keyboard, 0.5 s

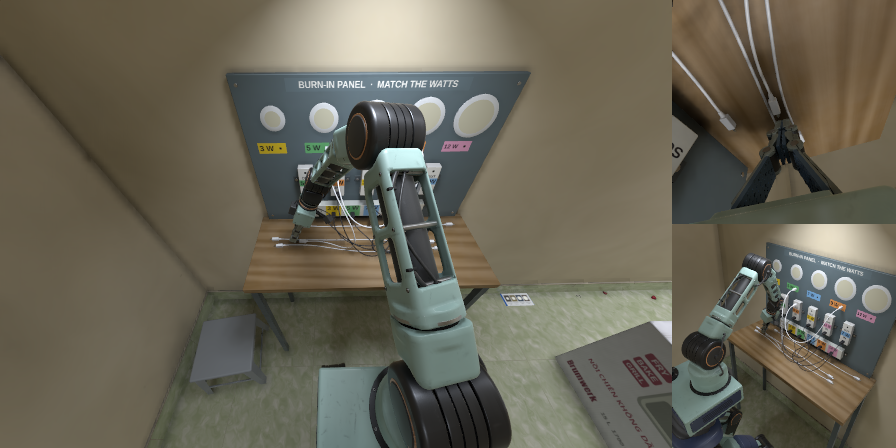R -159 651 550, -38 93 1, -4 0 -100, 0. Base. Camera 683, 0 72 69, 100 0 0

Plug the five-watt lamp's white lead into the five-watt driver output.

> d5 f6 w4 z24
